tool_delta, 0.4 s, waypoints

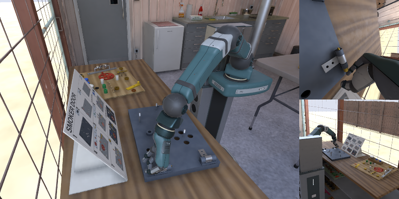R -3 527 412, -60 78 19, 23 39 -89, 10, tips 15 29 125, 15 65 126, 6 44 74. Base. Camera 581, 1 53 85, 100 -1 0

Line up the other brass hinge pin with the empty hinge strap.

R482492493500500501499t500500500i500500499m500500499 B500500500
